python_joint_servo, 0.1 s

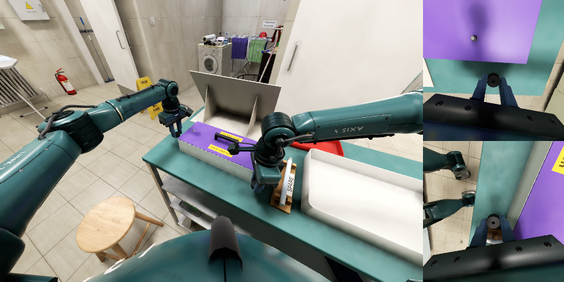R joints 108 36 -114 123 -85 72 -9, 357 -118 75, 0 0 -100, 100 3 0, 26. L joints 82 23 -81 53 80 -90 84, 613 200 56, 1 1 -100, -81 59 0, 26. Torso joints 391. Base. Camera 113 5 466, 74 5 -67, 6 -100 0
right.servo_j([1.876, 0.631, -1.987, 2.142, -1.481, 1.251, -0.157])
right.gripper.move(0.026)
left.servo_j([1.425, 0.393, -1.411, 0.924, 1.389, -1.568, 1.462])
left.gripper.move(0.026)
torso.move(0.391)
base.move(0.000, 0.000, 0.000)

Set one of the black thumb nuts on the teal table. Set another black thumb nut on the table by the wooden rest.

right.servo_j([1.811, 0.610, -2.044, 2.124, -1.572, 1.188, 0.153])
right.gripper.move(0.019)
left.servo_j([1.388, 0.385, -1.424, 0.904, 1.378, -1.521, 1.387])
left.gripper.move(0.018)
